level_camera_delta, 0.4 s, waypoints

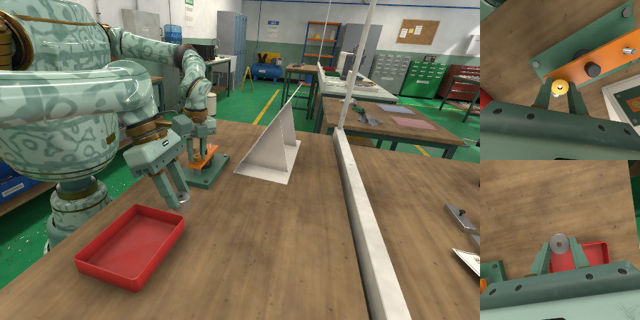R -104 282 385, 37 92 -10, -24 -1 -97, 34. L -115 341 677, 0 100 0, 84 0 55, 28. Base. Camera 425, 3 46 89, 100 -6 0

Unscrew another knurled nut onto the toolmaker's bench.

R500499500500500500466 L500500501500388500491 B500500500
